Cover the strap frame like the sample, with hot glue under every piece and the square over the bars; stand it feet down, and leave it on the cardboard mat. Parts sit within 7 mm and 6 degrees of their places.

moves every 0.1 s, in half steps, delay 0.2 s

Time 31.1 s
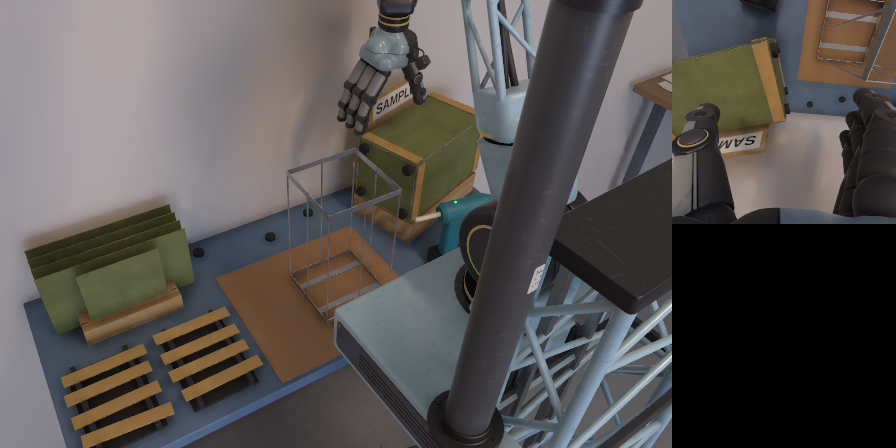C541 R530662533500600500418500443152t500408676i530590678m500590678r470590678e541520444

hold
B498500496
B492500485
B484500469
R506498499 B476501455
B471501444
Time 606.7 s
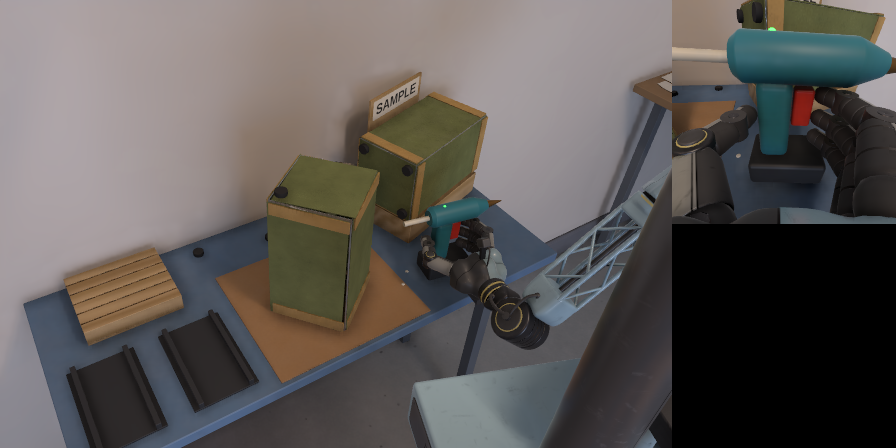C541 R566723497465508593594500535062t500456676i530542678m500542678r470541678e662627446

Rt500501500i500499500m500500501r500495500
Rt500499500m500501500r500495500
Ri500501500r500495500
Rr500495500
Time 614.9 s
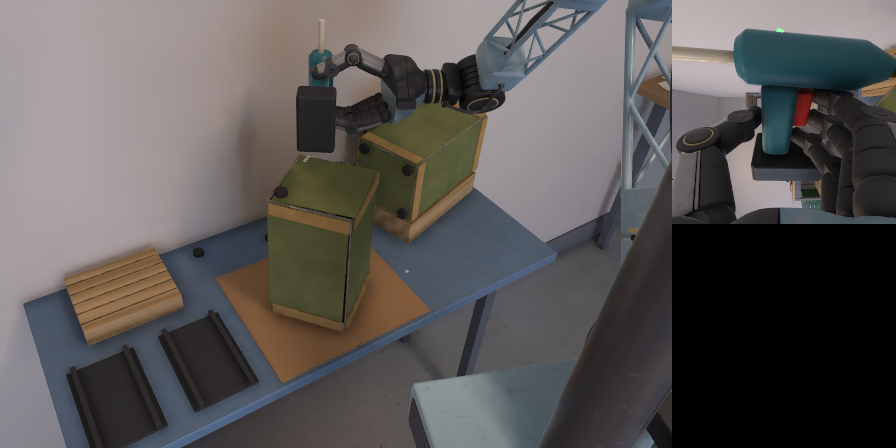C541 R503629488400506494505600505051t500463676i530538678m500537678r470518679e597535420

R651538509550514489500m500495499r500487495e544492480
R650558516554516489500t500508498
R643576521554520489500
R624590523552522488500
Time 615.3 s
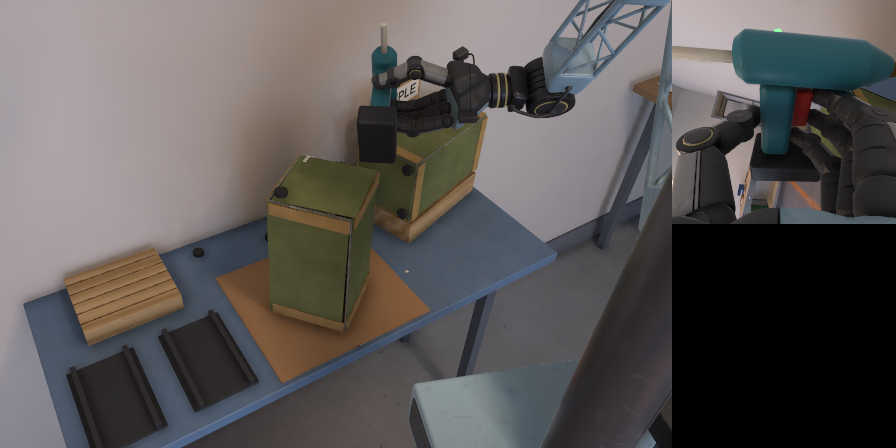C541 R533635490401513509516591538053t500462676i530538678m500537678r470517679e607533415

R607600522549524487500i500495499r500489496
R586604520546528486500
R570608519544532485500e546562554
R558608516541534484500e526570563
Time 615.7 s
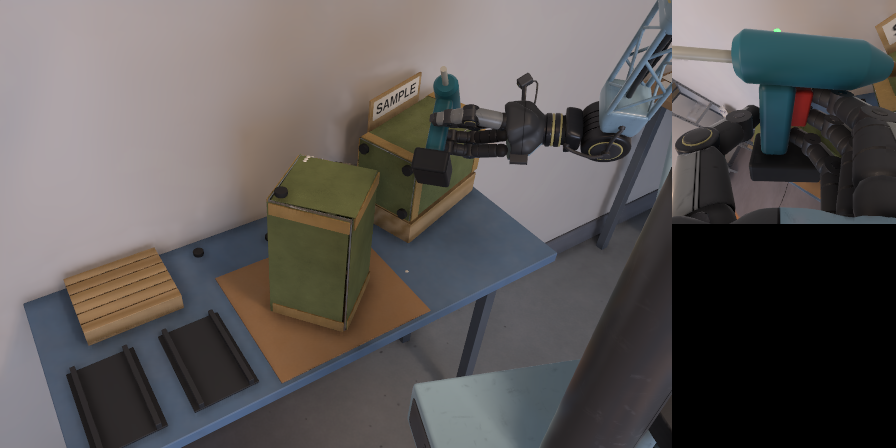C541 R557652494405515528530571563053t500461676i530538678m500537678r470517679e617539421

R541608512536536482500e516576565
R529608511533538481500e517584567
R521606508528540479500e513590567
R511600506525542478500
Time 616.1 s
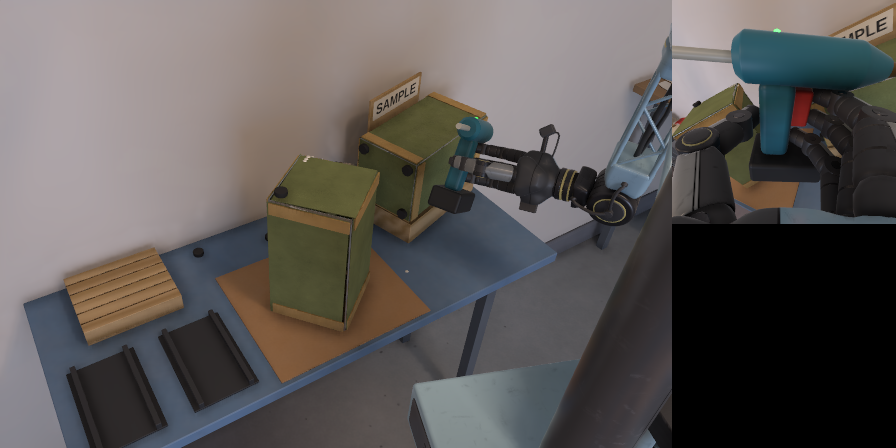C541 R570675499417512555554545571053t500461676i530538678m500538678r470516679e625554434

R502596504524542476500
R493592499522544475500
R490586498517542475500
R489574494512534479500
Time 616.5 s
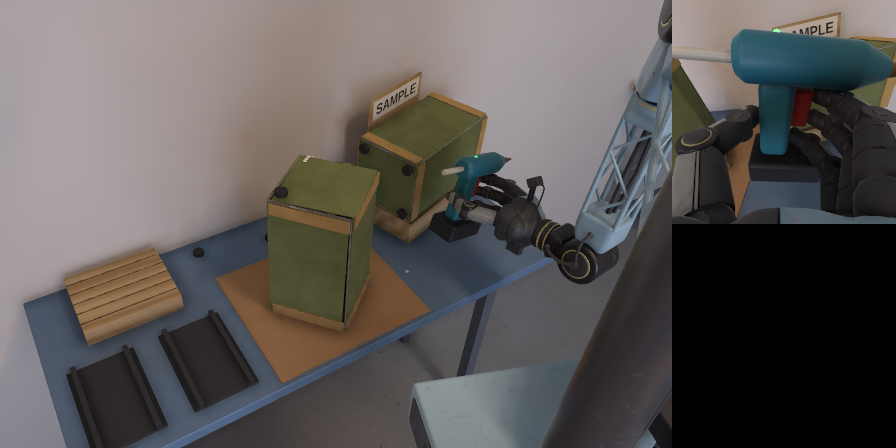C541 R574697501439510579579520558054t500460676i530538678m500537678r470516679e626575448

R491560495508526483500
R492548497505514491500e501570522
R496540500e520554511
R500532500e520544504
